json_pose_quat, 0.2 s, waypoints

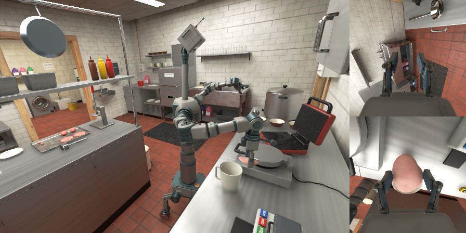R 472 -498 192, -1 0 -100, 5 -100 0, 72. L 485 598 323, 39 72 -58, -27 -51 -82, 46. Base. Camera 358 -1249 716, -32 88 -35, 94 32 -7
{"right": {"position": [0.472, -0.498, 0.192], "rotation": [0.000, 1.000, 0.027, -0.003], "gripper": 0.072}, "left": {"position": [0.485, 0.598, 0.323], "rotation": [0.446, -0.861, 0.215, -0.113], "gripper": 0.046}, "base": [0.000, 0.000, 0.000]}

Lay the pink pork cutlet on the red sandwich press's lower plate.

{"right": {"position": [0.470, -0.498, 0.193], "rotation": [0.000, 1.000, 0.027, -0.001], "gripper": 0.070}, "left": {"position": [0.484, 0.598, 0.324], "rotation": [0.447, -0.861, 0.214, -0.113]}, "base": [0.001, 0.031, 0.103]}
